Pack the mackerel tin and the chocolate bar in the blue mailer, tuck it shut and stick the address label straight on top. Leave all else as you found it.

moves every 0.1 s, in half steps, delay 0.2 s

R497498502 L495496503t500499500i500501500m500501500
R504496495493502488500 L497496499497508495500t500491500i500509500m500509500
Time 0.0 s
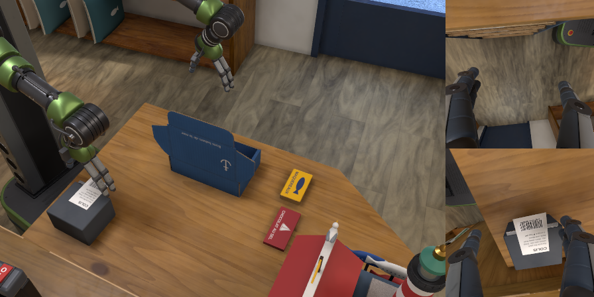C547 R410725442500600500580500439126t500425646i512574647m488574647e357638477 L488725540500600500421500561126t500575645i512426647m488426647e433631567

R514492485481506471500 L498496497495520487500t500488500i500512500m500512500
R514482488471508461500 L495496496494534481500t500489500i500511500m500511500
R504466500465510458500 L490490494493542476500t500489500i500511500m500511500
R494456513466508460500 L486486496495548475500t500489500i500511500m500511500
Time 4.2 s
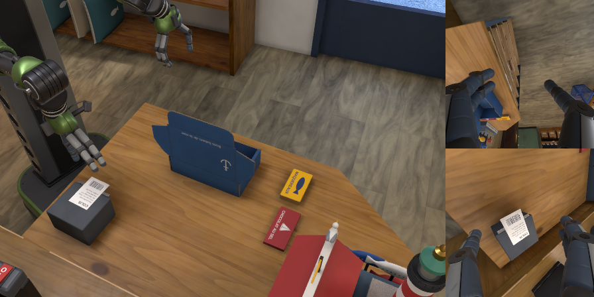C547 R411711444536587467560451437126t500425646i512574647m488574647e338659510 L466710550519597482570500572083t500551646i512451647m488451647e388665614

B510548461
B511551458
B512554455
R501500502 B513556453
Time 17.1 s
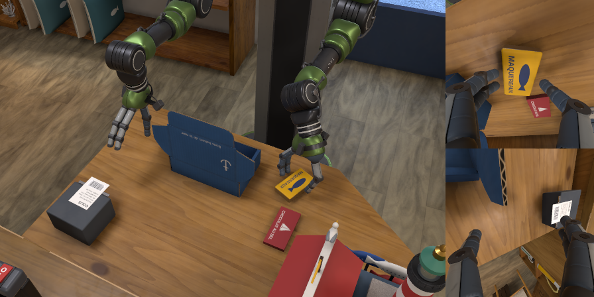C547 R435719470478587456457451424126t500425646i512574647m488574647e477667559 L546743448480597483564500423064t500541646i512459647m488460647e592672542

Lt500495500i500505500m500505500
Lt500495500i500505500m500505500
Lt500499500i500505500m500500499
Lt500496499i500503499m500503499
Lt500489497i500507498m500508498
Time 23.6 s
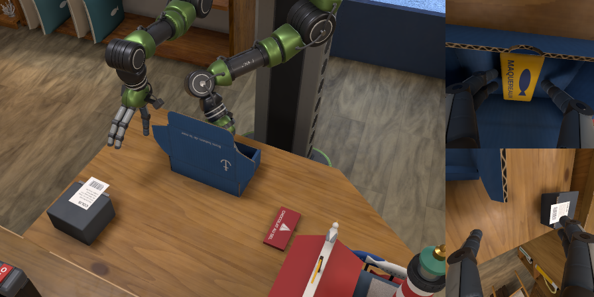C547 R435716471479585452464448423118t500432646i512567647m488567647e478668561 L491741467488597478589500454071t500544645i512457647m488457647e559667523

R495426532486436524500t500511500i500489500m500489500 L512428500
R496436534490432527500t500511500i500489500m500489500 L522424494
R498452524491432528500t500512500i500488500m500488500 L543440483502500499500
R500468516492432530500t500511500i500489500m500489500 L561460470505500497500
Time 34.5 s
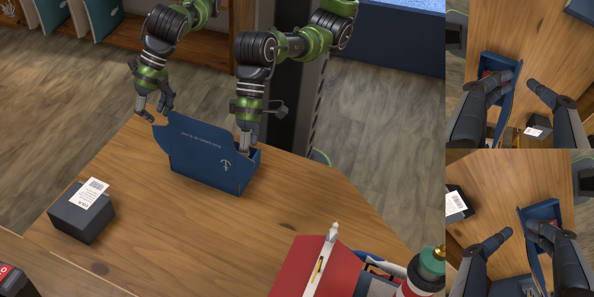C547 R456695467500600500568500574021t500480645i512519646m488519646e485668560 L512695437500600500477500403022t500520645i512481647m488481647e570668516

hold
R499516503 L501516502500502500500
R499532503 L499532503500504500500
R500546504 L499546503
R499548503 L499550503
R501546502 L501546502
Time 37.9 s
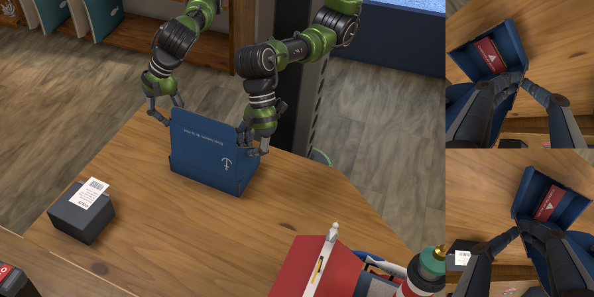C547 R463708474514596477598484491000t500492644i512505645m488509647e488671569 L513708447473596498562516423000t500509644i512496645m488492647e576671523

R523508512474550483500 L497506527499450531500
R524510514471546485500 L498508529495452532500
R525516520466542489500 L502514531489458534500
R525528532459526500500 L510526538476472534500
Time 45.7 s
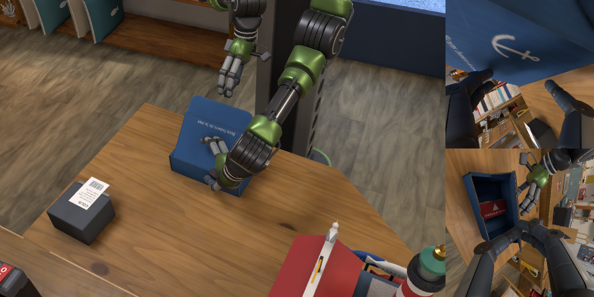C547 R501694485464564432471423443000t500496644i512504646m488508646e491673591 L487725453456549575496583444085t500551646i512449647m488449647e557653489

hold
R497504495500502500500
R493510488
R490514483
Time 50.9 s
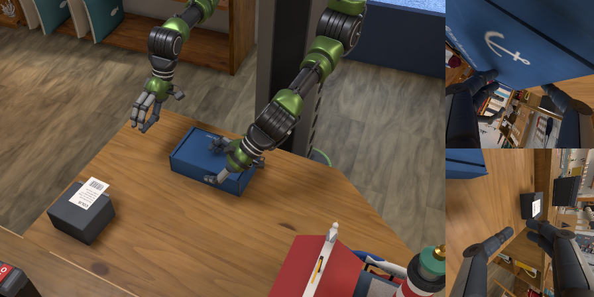C547 R440718478458552425475414455020t500481645i512518647m488519647e493673594 L489732457437567538477531408069t500544646i512457646m488458647e577671521

R438498402498502501500
R442500411498502501500
R452500428
R466498448
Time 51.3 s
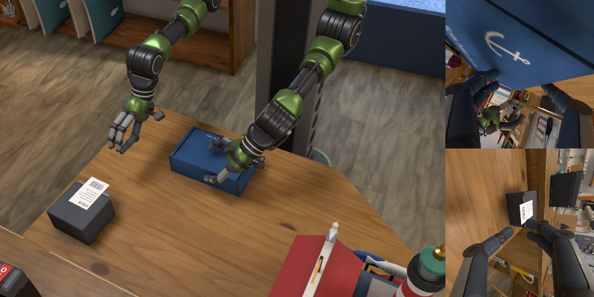C547 R426719457457550425475414456020t500481645i512518647m488519647e482670570 L489732457437567538477531408069t500544646i512457647m488458647e577671521

R482498473
hold
hold
R501502502 L500500504t500501500m500498500
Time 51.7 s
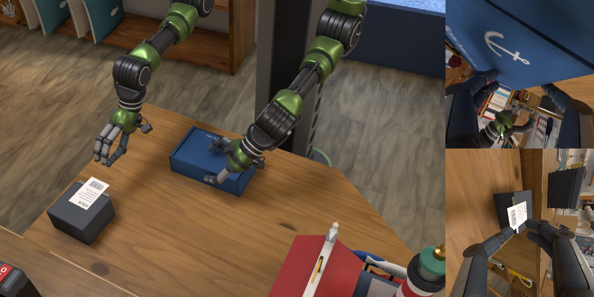C547 R421719450457550425475414456020t500481645i512518647m488519647e478668562 L489732457437567538477531408069t500544646i512457647m488458647e577671521

R497520495 L501488502t500502500i500497500m500497499
R491540484 L505472497499498498500
R485554474 L516454488503488494500m500498500
R480554465t500504500i500495500m500495500 L531448482508476486500i500499500
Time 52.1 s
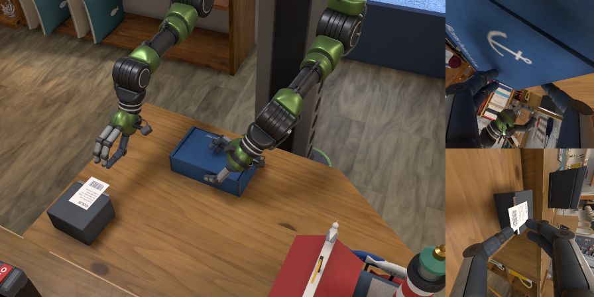C547 R421722449457550425475414456020t500481645i512518647m488519647e478667560 L489730456437568538477531408072t500545646i512456647m488456646e578671521

R478538462t500505500i500494500m500494500 L550454479511468482500
R479516463t500505500 L558464476511468480500
R486502476t500505500i500494500m500494500 L546478483508478486500
Rt500505500i500494500m500494500
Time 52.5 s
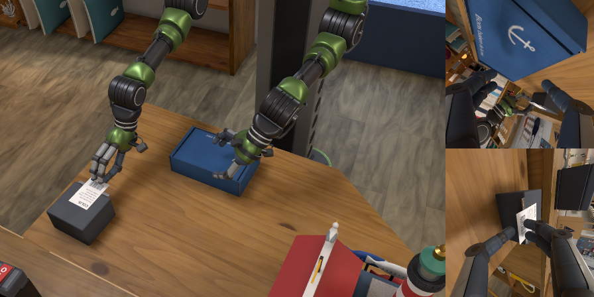C547 R416730442457550425475413457011t500485645i512513647m488514647e473663551 L497722452438572531496537407074t500546646i512455647m488455647e580671524

Rt500505500i500494500m500494500 L507498501501496497500
Rt500505500i500494499m500494499 Lt500496500i500504500m500504500
Rt500505500i500499499m500495499 Lt500495500i500505500m500505500
Rt500502499i500497499m500497499
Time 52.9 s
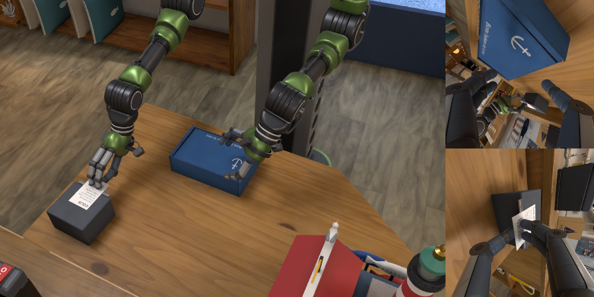C547 R416730441457550425475414456002t500490646i512508648m488509647e472662549 L500721451439573529503539408073t500545646i512455647m488455647e580671524

Rt500505497i500494497m500495497 Lt500495500i500505500m500505500
Rt500507496i500491496m500492496 Lt500498500i500501500m500501500
Rt500509495i500490496m500491496 Lt500495499i500504499m500504499
Lt500498500i500501500m500501500
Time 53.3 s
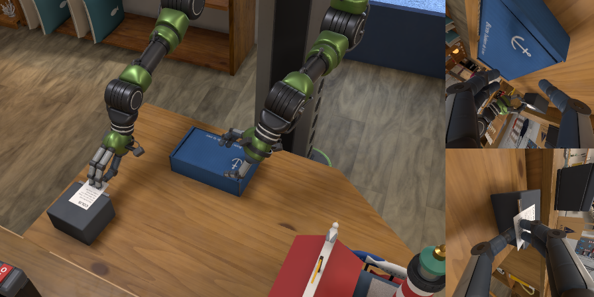C547 R415730440457550425475413457000t500491645i512508647m488508647e472662549 L500721451439573529503539408062t500540646i512460647m488460647e580671524

Rt500508497 Lt500495499i500504499m500504499
Rt500507497 Lt500501500i500501500m500501500
hold
hold
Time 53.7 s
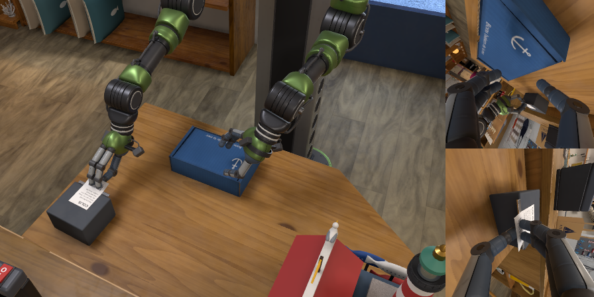C547 R415729440457550425475413457000t500492644i512507647m488507646e472662549 L500721451439573529502539408056t500536645i512463646m488463646e580671524

R505478509 L503498501503494494500t500495500i500505500m500505500
R508454514 L504498500506486487500t500495500
R516430523i500493497 L506496499510476478500
R522416531 L509496500514468472500t500496500i500505500m500505500
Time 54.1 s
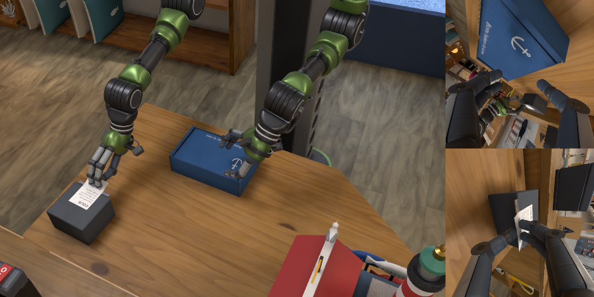C547 R416726441457550425475414456000t500493644i512506646m488506646e473663551 L500721451440575528507540409052t500535645i512466646m488466646e580671524

R542428550 L511496499515462466500t500496500i500505500m500505500
R562452568 L510496497517460465500t500496500
R578476585 L511498496518460462500t500496500i500504500m500505500
R586490591 L511496496519462464500t500496500i500504500m500505500
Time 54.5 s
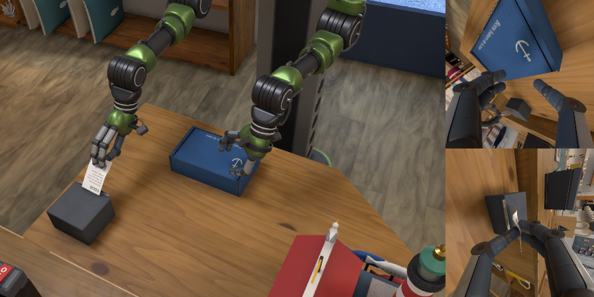C547 R423714449457550425475414456000t500493644i512506646m488506646e479668562 L502721450450583523535544417043t500530645i512471646m488471646e576670520

R592496590 L511498496517464465500t500496500i500504500
R599500582 L510496497516466468500t500496500i500504500m500504500
R609500567502498499500 L508498498514470472500t500496500i500504500m500504500
R616502551 L506498499509478479500t500496500i500504500m500504500
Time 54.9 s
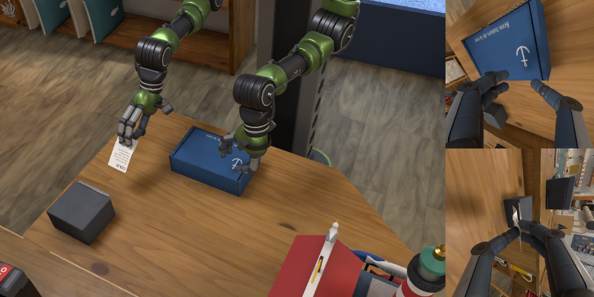C547 R439712465457550425475414456000t500493644i512506646m488506646e488672580 L504721449464590522563541434034t500526645i512475646m488475646e569668514

R623502534503498498500 L504498500505488488500t500496500i500504500m500504500
R626502520505496497500 Lt500496500i500504500m500504500
R628502510505496497500 Lt500496500i500504500m500504500
R627502506505496497500 Lt500496500i500504500m500504500
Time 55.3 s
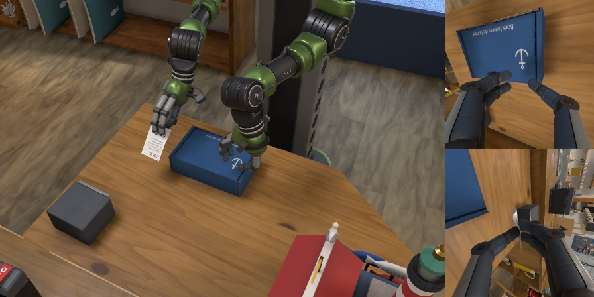C547 R462713472458553426475415454000t500493644i512506646m488506646e492673590 L505721449470593523573537442024t500521645i512480646m488480646e566666511

R625502505505496497500 Lt500496500i500504500m500504500
R618502505505496497500 Lt500496500i500504500m500504500
R596502503504496495500 Lt500496500i500504500m500504500
R572502501 Lt500496500i500504500m500504500
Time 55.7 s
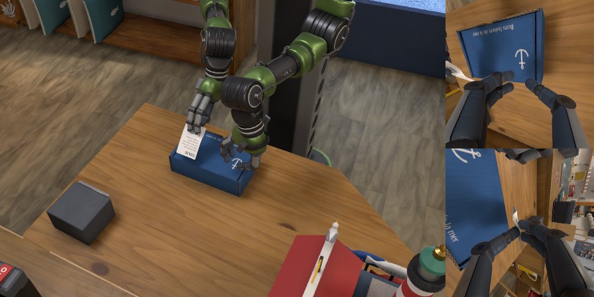C547 R484714472460556427474417451000t500493644i512506646m488506646e491673590 L505721449471593523573537442015t500517645i512484646m488484646e566666511

R540500502 Lt500496500i500504500m500504500
R518500504502498499500t500503499i500495498m500496498 Lt500496500i500504500m500504500
Lt500496500i500504500m500504500
Lt500496500i500504500m500504500
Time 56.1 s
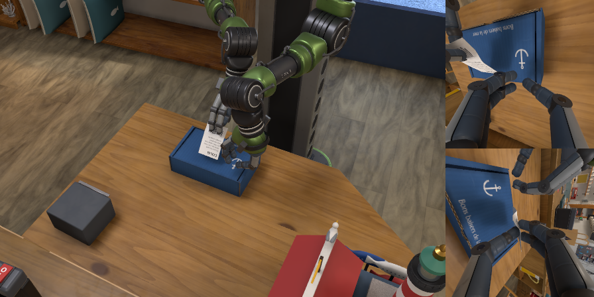C547 R494714472462557427474418449000t500493644i512506646m488506646e492673588 L505721449470593523573537442006t500512645i512488646m488489646e566666511

Lt500496500i500504500m500505500
Lt500496500i500504500m500505500
Li500504500
R497508499500498500500 Lt500497499i500502499m500502499
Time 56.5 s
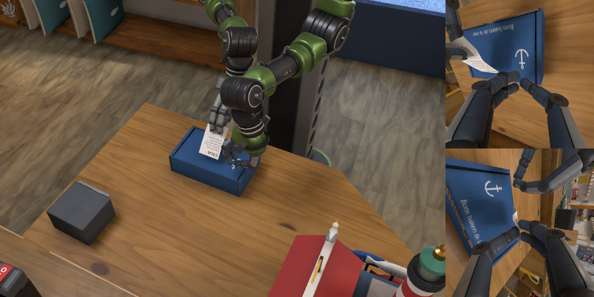C547 R494714472462557427474418449000t500493644i512506646m488506646e492673588 L505721449470593523573537442000t500507645i512493646m488494647e566666511

R493522495500492500500 Lt500494497i500505498m500505498
R494536497502490499500 L491502505498498501500t500491496i500507497m500507497
R498544504505492497500 L476506514496496505500
R504544511510496497500 L457512525492494509500t500498500i500501500m500501500
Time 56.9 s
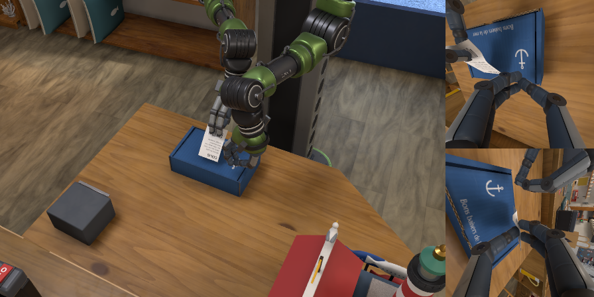C547 R493716471464558426475418448000t500493644i512506646m488506646e492673588 L505721449470593523573537442000t500505644i512495646m488496646e566666511

R506540515511498496500 L438518537489492513500t500499500
R508530514511498496500 L437524538488492516500t500499500
R505518509507500496500 L447534532491494512500m500502499
L468538520493496508500
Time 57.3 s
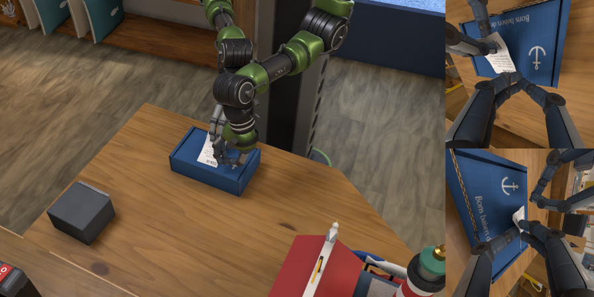C547 R494725473468563429475423442000t500493644i512506646m488506646e492673587 L495724454463592516572539443000t500505645i512495646m488496646e565667515

R501500502 L485538511
Rt500501500i500497499m500498499 L496528505
R502498503t500501500i500501500m500499500 L501516502t500498499i500503499m500503499
R503498505t500499500i500502500m500501500 Lt500496498i500506497m500506497
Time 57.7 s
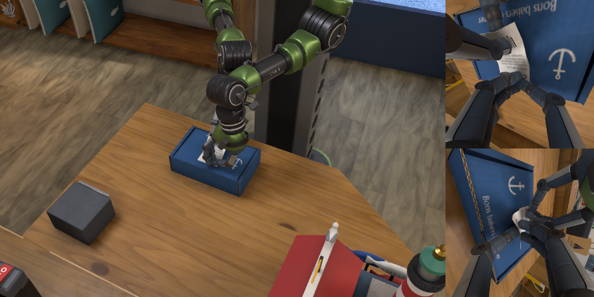C547 R494726474469564430474423441000t500492645i512506646m488506646e492673587 L490730456459590512572540443000t500502643i512494646m488495646e565667516

R502500508t500497500i500503500m500503500 Lt500495498i500508497m500508497
R502500508t500496500i500504500m500504500
R502498508t500494499i500507500m500507500
R504498507t500494499i500507500m500506500
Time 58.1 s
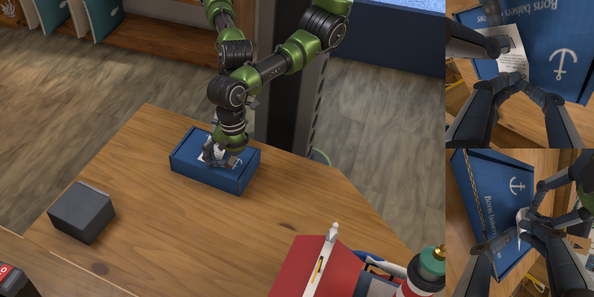C547 R494726474469564430474423441002t500489645i512508647m488508646e492673588 L490730456459590513572541444000t500501643i512494646m488496646e565667516

R505498509t500494499i500505500m500505500
hold
R503496510t500498500
R504496511
